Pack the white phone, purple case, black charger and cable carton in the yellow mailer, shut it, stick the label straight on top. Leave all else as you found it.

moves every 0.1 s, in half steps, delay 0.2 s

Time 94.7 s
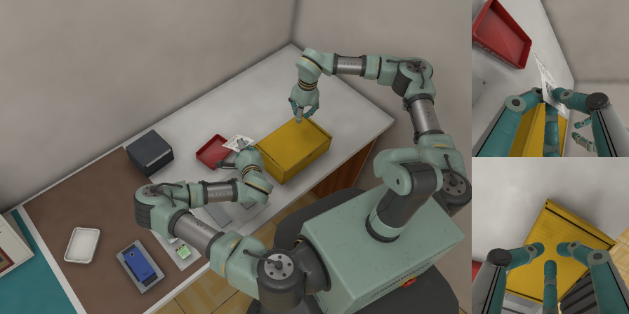C556 R551764471500600500563500423020t500482647i515509646m485509646e618700449 L507763438488542590465414536000t500512645i505500646m494499646e448725367

L635496526502500499500e620548580
L635496526e622544570
L634498525503500497500e624538560
L624502522e616530548
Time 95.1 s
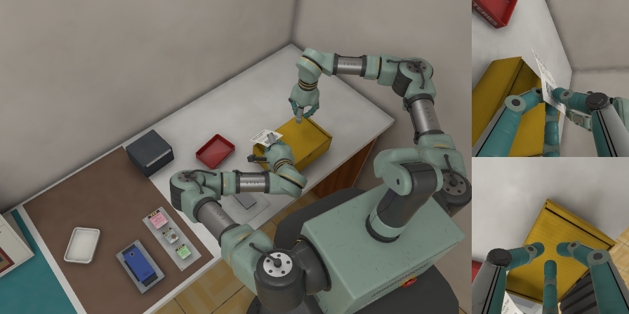C556 R551764471500600500563500423020t500482647i515509646m485509646e618700449 L531763443489542590464414535000t500512645i505500646m494499646e468734382

L593522515
L556540507
L522538501
L507520497
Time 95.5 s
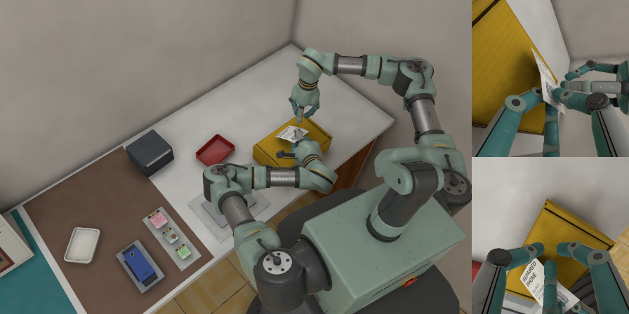C556 R551764471500600500563500423020t500482647i515509646m485509646e618700449 L548766447489541591463414534000t500512645i505500646m494499646e485740388

hold
hold
hold
hold
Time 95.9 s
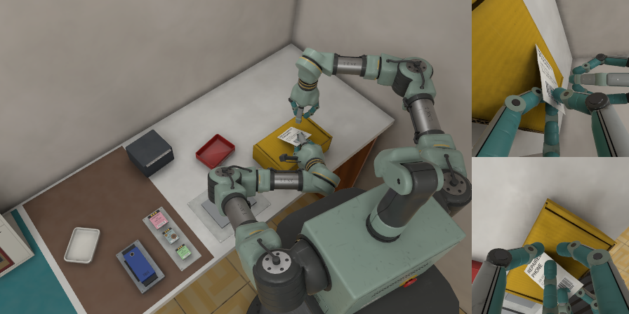C556 R551764471500600500563500423020t500482647i515509646m485509646e618700449 L549769447489541591463414534000t500512645i505500646m494499646e487741387

hold
L496498495
hold
L496498495
hold
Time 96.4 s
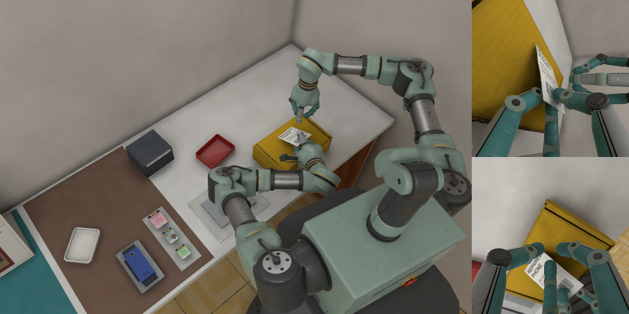C556 R551764471500600500563500423020t500482647i515509646m485509646e618700449 L549769447489541591463414534000t500512645i505500646m494499646e486741387

L498496496
hold
hold
R477504473 L498500496498502501500
R453512451 L498502496499502503500
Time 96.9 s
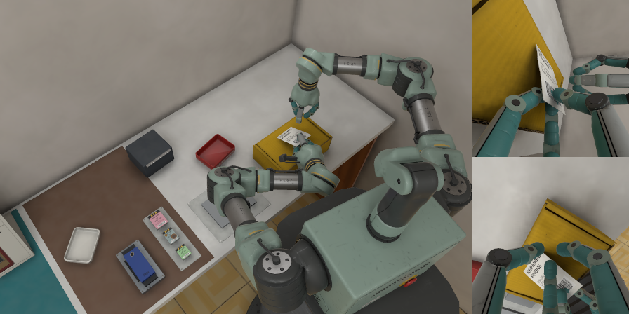C556 R551764471500600500563500423020t500482647i515509646m485509646e618700449 L549769447489541591463414535000t500512645i505500646m494499646e486741387

R437520434 L498504496497504503500
R440524440 L497504497
R459530457
R478536475 L499500498
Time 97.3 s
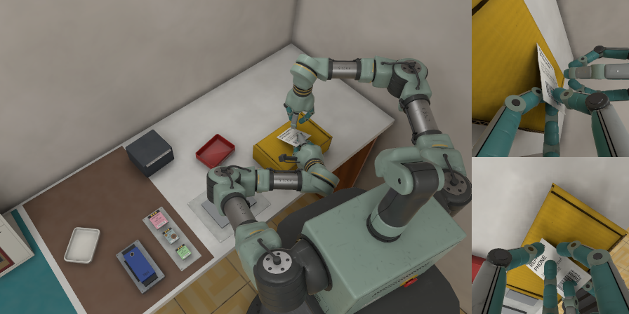C556 R543767463500600500563500423020t500482647i515509646m485509646e611702449 L549770447490542590465414536000t500512645i505500646m494499646e485740387

R495538489
R500534496
R501522497
hold
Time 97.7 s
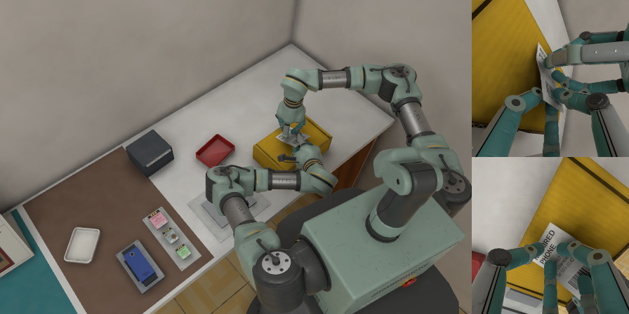C556 R540773459500600500563500423020t500482647i515509646m485509646e609707449 L549771447490542590465414537000t500512645i505500646m494499646e485740388

Lt500496498i490503495m510503495
Lt500495498i489504494m511504494
Ri501499501 Lt500496498i490503495m510503495
R501508497499498498500t500499501 Lt500503499i492502496m508503496
